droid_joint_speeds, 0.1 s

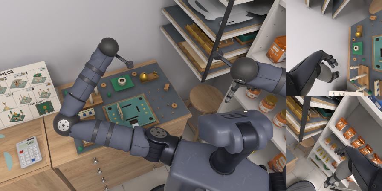R joints 156 11 -94 100 -58 105 -68, 331 0 444, 0 0 -100, 87 -50 0, 96, tips 15 -12 123, 21 106 124, 4 106 125, -13 107 122, -28 104 102. L joints 61 108 -23 112 82 -92 -3, 339 574 377, -6 50 -86, -100 -5 5, 17, tips 15 -31 124, 24 -63 126, 6 -62 125, -10 -40 66, -22 -39 59. Torso joints 644. Base. Camera -282 148 1077, 57 21 -79, 38 -93 2

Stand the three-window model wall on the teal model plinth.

[0.00, 0.01, 0.00, 0.01, 0.00, 0.00, 0.00, 0.00, 0.000, 0.000, 0.000, 0.000, 0.000, 0.000, 0.000, 0.000, 0.000, 0.000, 0.000, 0.000, 0.000, 0.000, 0.000, 0.77, 0.35, -0.84, 0.04, -0.24, 0.14, 0.25, 0.82, 0.000, 0.000, 0.000, 0.000, 0.000, 0.000, 0.000, 0.000, 0.000, 0.000, 0.000, 0.000, 0.000, 0.000, 0.000, 0.002, 0.000, 0.000, 0.00]
